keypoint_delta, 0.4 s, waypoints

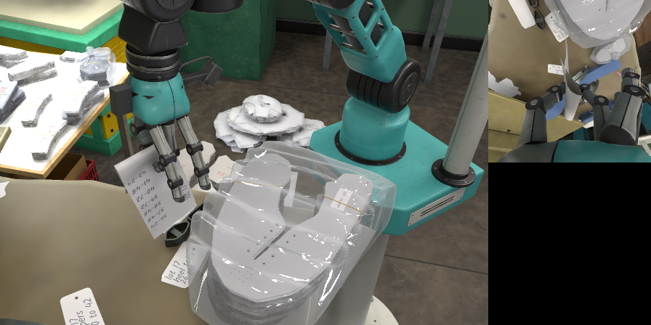R -113 397 476, -9 99 -9, 68 -1 -74, 0, tips 0 -9 121, 19 74 117, 0 5 122, -19 74 117. Camera 1601, 0 64 77, 100 0 0

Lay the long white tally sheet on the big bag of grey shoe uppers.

R652488458518501515515501513t500502499i500500500m500497499r500500501
